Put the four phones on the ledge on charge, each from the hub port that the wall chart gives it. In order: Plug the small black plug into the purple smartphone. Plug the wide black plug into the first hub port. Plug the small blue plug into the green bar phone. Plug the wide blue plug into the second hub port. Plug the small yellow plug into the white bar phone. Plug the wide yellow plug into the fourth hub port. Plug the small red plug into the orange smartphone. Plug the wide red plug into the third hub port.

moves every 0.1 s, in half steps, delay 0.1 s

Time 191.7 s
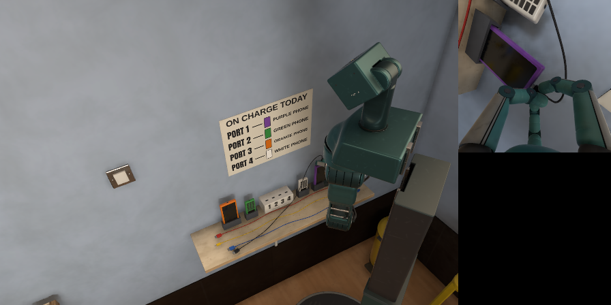C541 R578782538464546581476411540013t500514625i514508638m488507637e572760440

R500506500
R500508500
R500510500
R500512500
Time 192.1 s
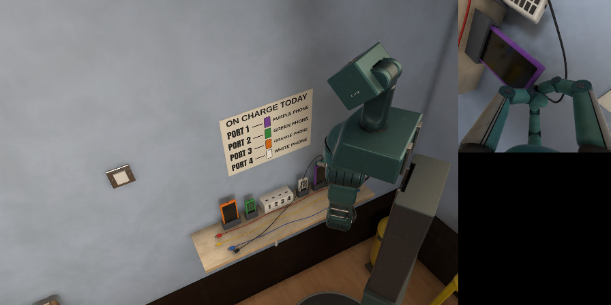C541 R578782538464546581476411539013t500514625i514508638m488507637e572760440

R500514500
R500516500
R500516500
hold
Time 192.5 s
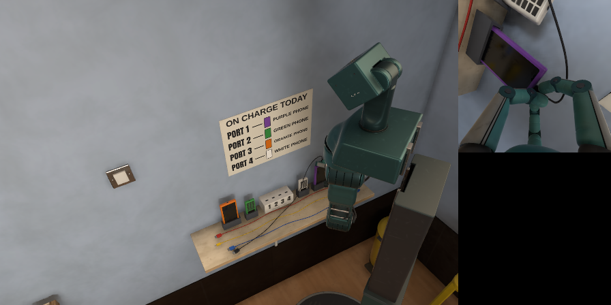C541 R578783538464545581476411539013t500514625i514508638m488507637e572761439

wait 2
R498512501
R498514501
hold
R500514500497500499500
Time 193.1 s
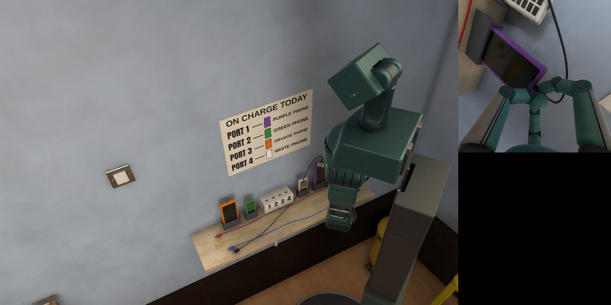C541 R578783538464545582476411539013t500514625i514508638m488507637e572761439

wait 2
R498508501t500497501i477487479m521488480
R500502500t500485507i487493489m511493490
R498500501t500473511i500500497m499501498
Rt500472509i505503499m494504500
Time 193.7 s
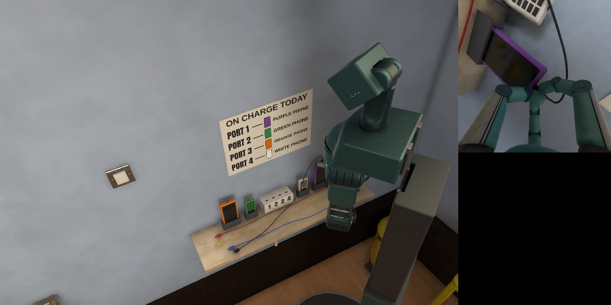C541 R578783538464546581476411539007t500505629i514508638m488507637e572761439

Rt500482506m493504500
Rt500489501
Rt500495500m498501500
hold
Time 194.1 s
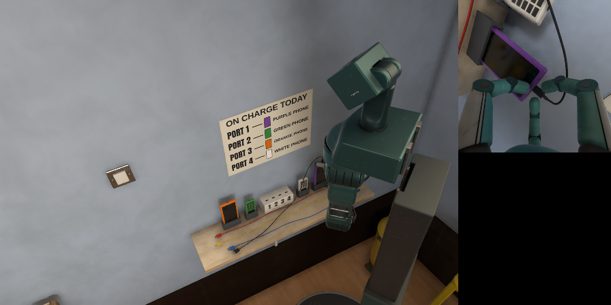C541 R577783538464546581476411540024t500482637i518511637m482511636e572761439

R505494490
R513484472
R522472450
R529462431
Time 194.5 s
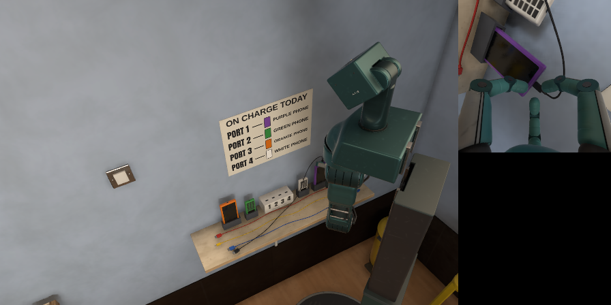C541 R579781534464546581476411540026t500479636i519511637m481511636e572761438

R537452421502500499500
R542444418506502498500
R524448430510508505500
R486460452516516518500
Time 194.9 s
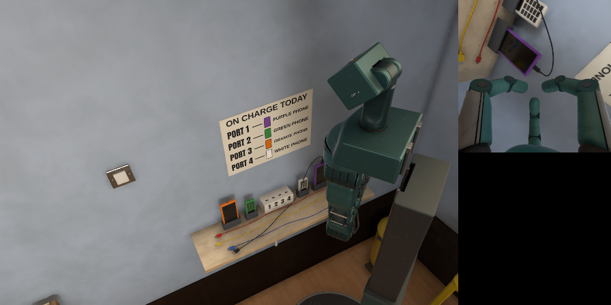C541 R587770518465544583476410538026t500479636i519511637m481511636e571762431

R448478474512520533500
R424496485501520542500
R411508491489514545500
R408516491482510545500
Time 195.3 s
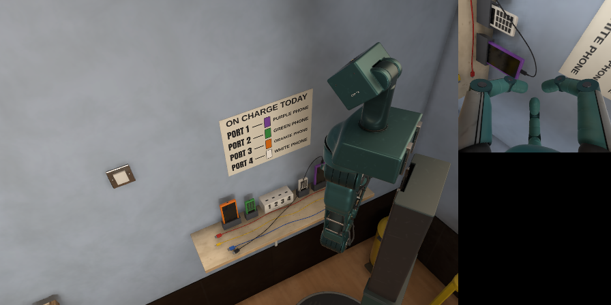C541 R576767513469533589504407535026t500479636i519511637m481511636e564763420

R410522490476508544500
R409524488472506542500
R408526483468506540500
R408528479466504536500
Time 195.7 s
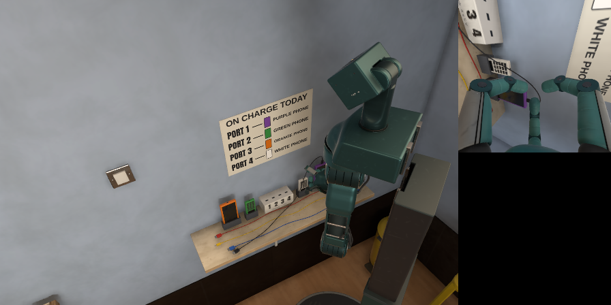C541 R558771511464537586531418548026t500479636i519511637m481511636e562763414

R410530475462502534500
R410532472459502532500
R414532470456502528500
R414532467456502524500
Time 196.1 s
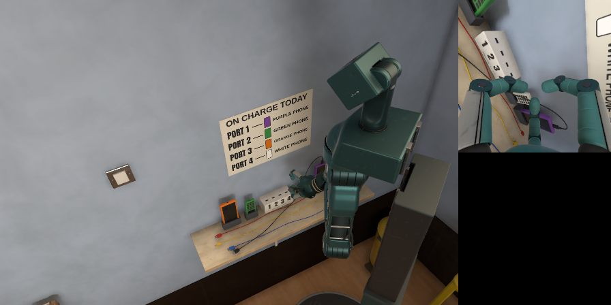C541 R537778504456551574552447567026t500479636i519511637m481511636e563763412

R417532464453502519500
R418534458450502516500
R420532454451502513500
R421532451451502508500
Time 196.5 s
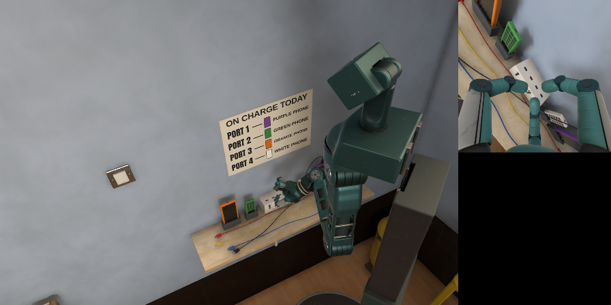C541 R521784497451565557558476578026t500479636i519511637m481511636e565763414

R423532448448502505500
R425530446449502502500
R428528444450504499500
R429530442450504497500
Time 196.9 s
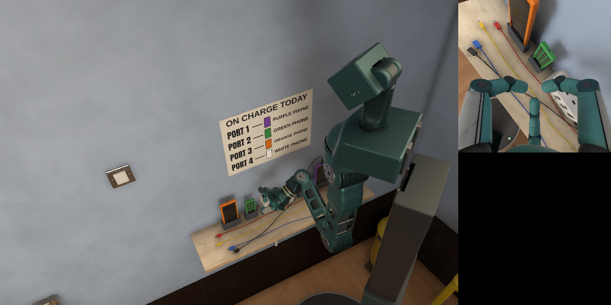C541 R503792483449581528561511578026t500479636i519511637m481511636e565763419

R429532439450504492500
R430532436450506489500
R433536434454506487500
R435540433455506486500
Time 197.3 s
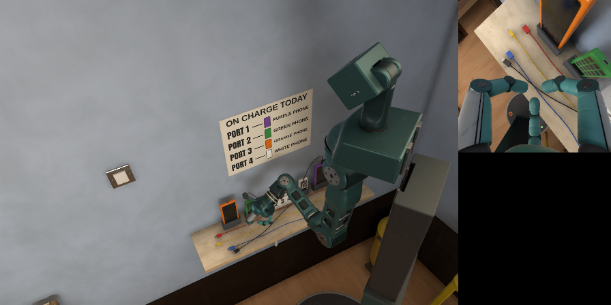C541 R489799469456590499566533567026t500479636i519511637m481511636e561763425

R438546438461506485500
R447548448471506488500
R458550461480504491500
R470548472490502495500
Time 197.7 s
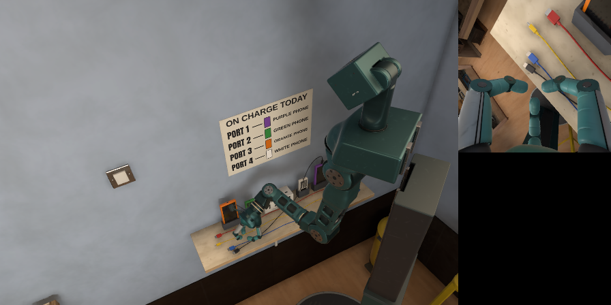C541 R478808457465591479572541556026t500479636i519511637m481511636e556762430

R480542484
R487532492
R492522495
R497510499
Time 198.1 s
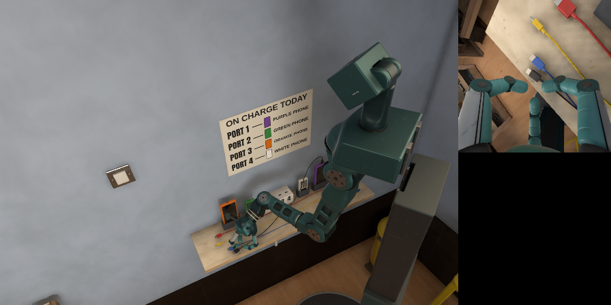C541 R473817452467591475574542553026t500479636i519511637m481511636e553762431

hold
hold
hold
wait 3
R498512497500502500500
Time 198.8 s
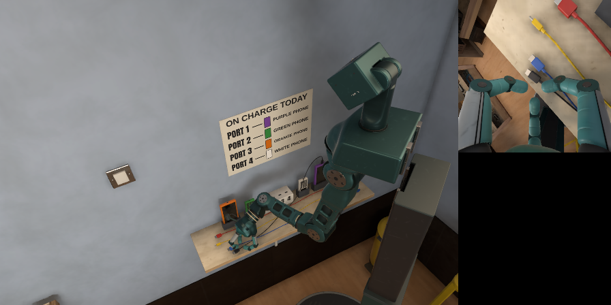C541 R473818452467591475573542554026t500479636i519511637m481511636e553762431

R495524496
R497526495500502500500
R498520497
R499516496
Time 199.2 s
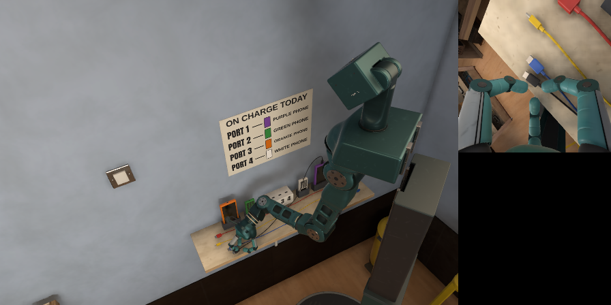C541 R472822451466591476574542552026t500479636i519511637m481511636e552761431

R497512499
R497506507
R496502512
R494502513
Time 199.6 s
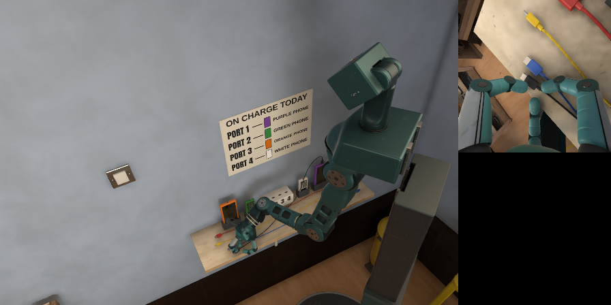C541 R472824451466591476574542552026t500479636i518511636m481511636e552761432

R493500514
R495498510
R497494502
R495492492
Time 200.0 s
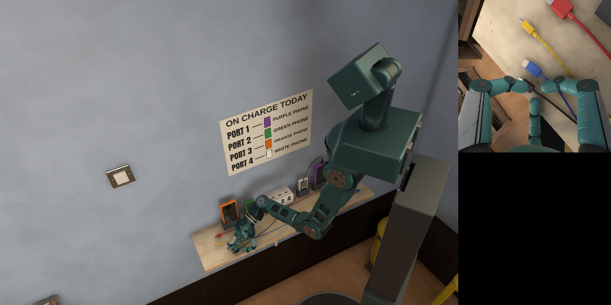C541 R471824454466591476574542552026t500479636i518510636m481511636e550761434

R492494484
R491500482
R490504488
R494506494
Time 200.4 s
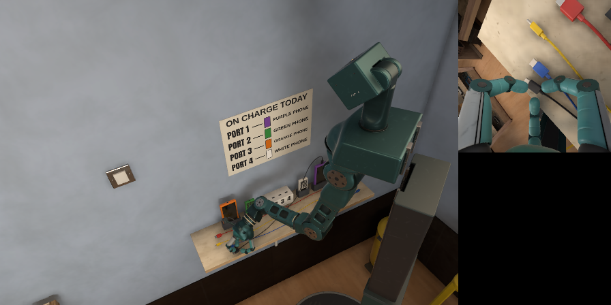C541 R469823451466591476574541553026t500479636i519511637m481511636e550761433

R497506499
hold
hold
hold
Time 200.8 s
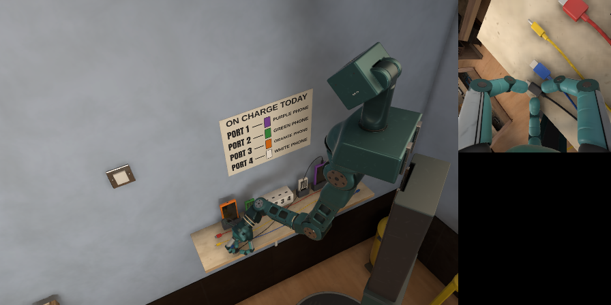C541 R468824451466591476574542552026t500479636i519511636m481511636e549761433

R497502499500496500500t500506500i496498500m504498500
R496504501500492500500
Rt500505500i496498500m504498500
Rt500504500i496498500m504498500
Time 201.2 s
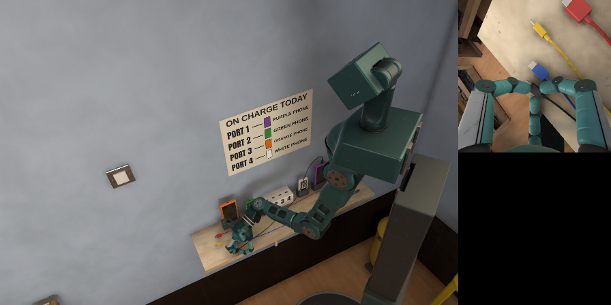C541 R468824451467591475572542555018t500484636i515509636m484509636e548760434

Rt500503500i501500500m499500500
R499502498t500504500
Rt500504500
Rt500504500
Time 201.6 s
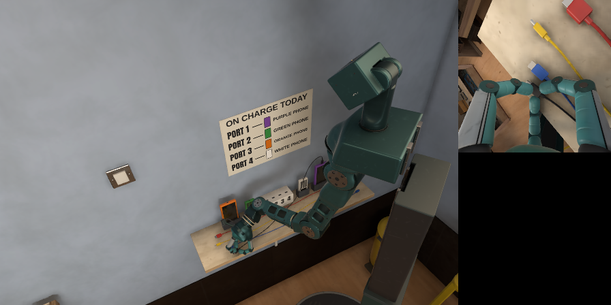C541 R468824451467591475572542555015t500489636i516509636m484509636e548760434

Rt500504500
Rt500504500
Rt500504500
Rt500504500
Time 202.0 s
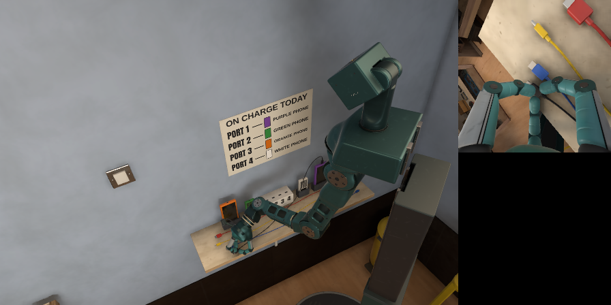C541 R468824451467591475572542555013t500493636i516509636m484509636e548760434

Rt500504500
Rt500504501
Rt500504501
Rt500502499i496498498m504497498
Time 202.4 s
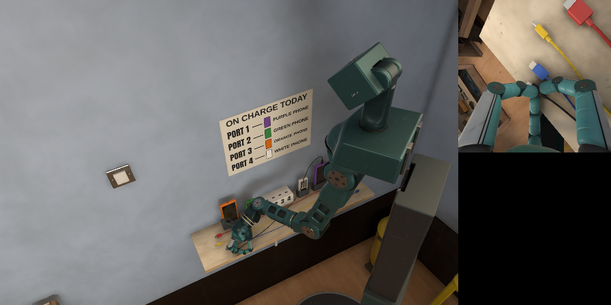C541 R467824451467591475572542555010t500497636i516509636m484509636e548760434

Rt500507494i488493492m513493492
Rt500512489i481489485m519489485
Rt500511490i480488483m521488483
Rt500506496
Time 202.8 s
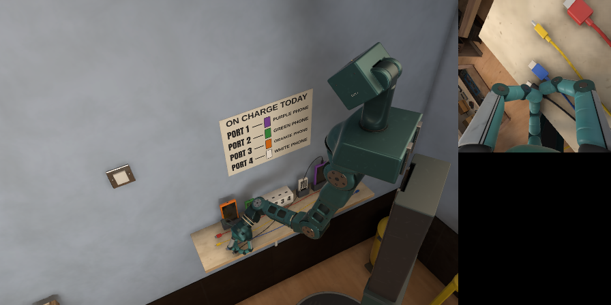C541 R467824451467591475572542555011t500507628i515509635m484509636e548760434

Rt500502501i479488483
Rm522487483
Rt500503499
Rt500514486i486492491m514492491
hold
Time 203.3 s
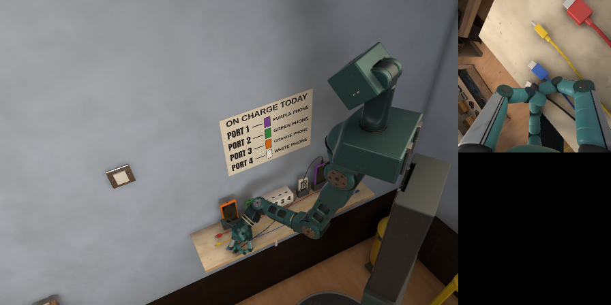C541 R468824451467591475572542555014t500511626i515509636m484509636e548760434

Rt500513485
Rt500508490
Rt500505494
Ri490494494m510494494
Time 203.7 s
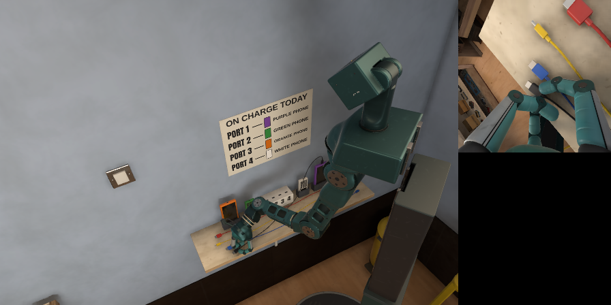C541 R468824451467591475572542555025t500528609i515509636m484509636e548760434

hold
hold
hold
R504492499
R506474498
